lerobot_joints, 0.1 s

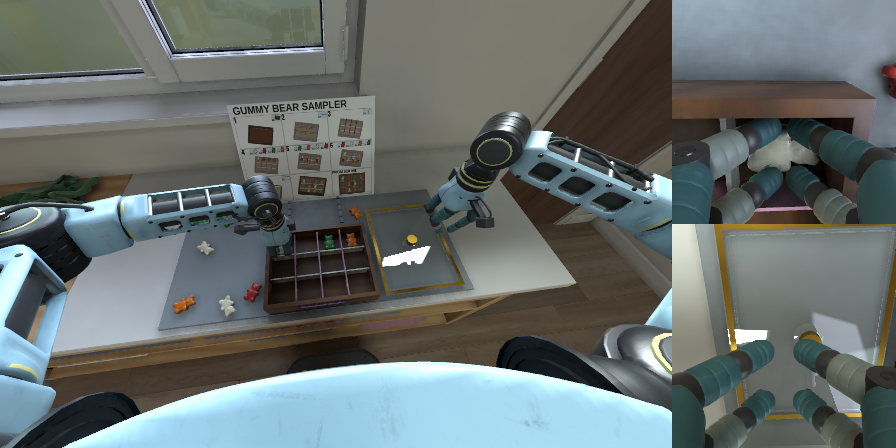R joints 62 75 -62 123 84 -94 -43, 394 -294 159, 0 0 -100, 0 100 0, 11, tips 19 -13 131, 19 14 131, -19 14 131, -19 -14 131. L joints 78 35 -100 103 -108 75 73, 443 104 36, 6 0 -100, 100 2 6, 3, tips 18 9 131, 19 -9 131, -19 -8 131, -19 9 131. Torso joints 705. Base. Camera 124 -9 593, 56 -6 -83, -11 -99 0
{"right_j1.pos": 61.6, "right_j2.pos": 74.7, "right_j3.pos": -61.8, "right_j4.pos": 123.2, "right_j5.pos": 84.0, "right_j6.pos": -94.2, "right_j7.pos": -43.4, "right_grip.pos": 10, "right_thumb_x.pos": 18.6, "right_thumb_y.pos": -13.4, "right_thumb_z.pos": 130.7, "right_index_x.pos": 18.6, "right_index_y.pos": 13.6, "right_index_z.pos": 130.8, "right_middle_x.pos": -18.6, "right_middle_y.pos": 13.8, "right_middle_z.pos": 131.1, "right_ring_x.pos": -18.6, "right_ring_y.pos": -13.7, "right_ring_z.pos": 130.8, "left_j1.pos": 77.5, "left_j2.pos": 35.3, "left_j3.pos": -99.8, "left_j4.pos": 103.1, "left_j5.pos": -107.8, "left_j6.pos": 75.0, "left_j7.pos": 72.6, "left_grip.pos": 2, "left_thumb_x.pos": 18.4, "left_thumb_y.pos": 9.5, "left_thumb_z.pos": 130.9, "left_index_x.pos": 18.6, "left_index_y.pos": -9.5, "left_index_z.pos": 130.6, "left_middle_x.pos": -18.6, "left_middle_y.pos": -8.2, "left_middle_z.pos": 130.7, "left_ring_x.pos": -18.6, "left_ring_y.pos": 9.1, "left_ring_z.pos": 131.0, "t1.pos": 705.1, "forward.pos": 0.0, "left.pos": 0.0, "turn_left.pos": 0.0}

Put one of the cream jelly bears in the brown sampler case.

{"right_j1.pos": 61.6, "right_j2.pos": 74.7, "right_j3.pos": -61.8, "right_j4.pos": 123.1, "right_j5.pos": 84.0, "right_j6.pos": -94.2, "right_j7.pos": -43.4, "right_grip.pos": 10, "right_thumb_x.pos": 18.6, "right_thumb_y.pos": -13.1, "right_thumb_z.pos": 130.7, "right_index_x.pos": 18.6, "right_index_y.pos": 13.0, "right_index_z.pos": 130.8, "right_middle_x.pos": -18.6, "right_middle_y.pos": 13.3, "right_middle_z.pos": 131.0, "right_ring_x.pos": -18.6, "right_ring_y.pos": -13.3, "right_ring_z.pos": 130.7, "left_j1.pos": 77.6, "left_j2.pos": 35.9, "left_j3.pos": -100.3, "left_j4.pos": 104.2, "left_j5.pos": -109.2, "left_j6.pos": 74.0, "left_j7.pos": 70.7, "left_grip.pos": 2, "left_thumb_x.pos": 18.4, "left_thumb_y.pos": 8.7, "left_thumb_z.pos": 131.1, "left_index_x.pos": 18.6, "left_index_y.pos": -9.4, "left_index_z.pos": 130.6, "left_middle_x.pos": -18.6, "left_middle_y.pos": -9.0, "left_middle_z.pos": 131.1, "left_ring_x.pos": -18.6, "left_ring_y.pos": 9.0, "left_ring_z.pos": 131.1, "t1.pos": 705.1, "forward.pos": 0.0, "left.pos": 0.1, "turn_left.pos": 0.0}
